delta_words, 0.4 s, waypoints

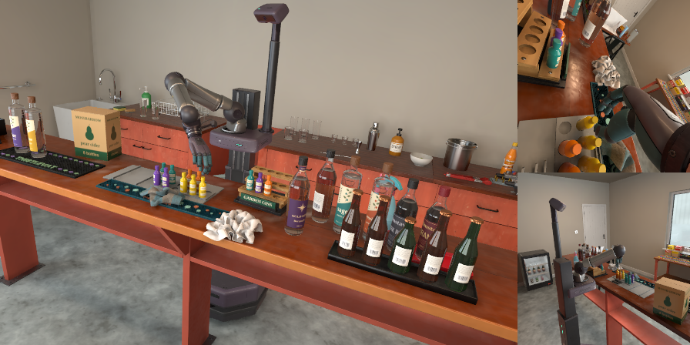R -184 542 1405, 0 100 0, 55 -1 -83, 28, tips 15 25 125, 24 68 125, 6 68 125, -10 40 66, -21 39 59. Base. Camera 674, 3 35 93, 100 -9 0

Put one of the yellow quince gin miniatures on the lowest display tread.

R right 1 down 31 near 1 tipaway 0t500500500i500500500m500500500r500500499l500500500 B500500500
